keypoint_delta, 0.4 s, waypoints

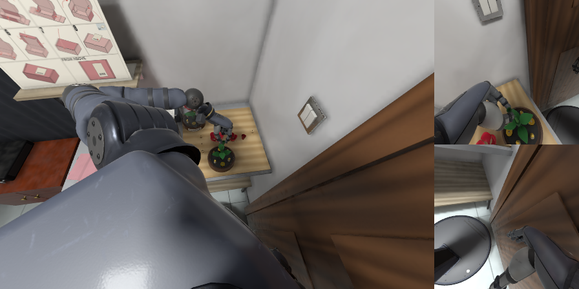R 184 730 -128, -34 90 -27, 60 43 68, 96, tips 15 -12 123, 21 106 124, 4 106 125, -13 107 122, -28 104 102. L 29 546 331, 4 94 -35, -99 0 -13, 1, tips 15 -35 125, 16 -57 126, 6 -45 65, -10 -42 58, -22 -41 52. Base. Head 51 60. Camera 1537, 0 87 50, 100 0 0

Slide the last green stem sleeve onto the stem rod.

R500501501 L496508493500500499492500497t501493498i501508498m500500500r500501501l501501501 B500500500 E499500
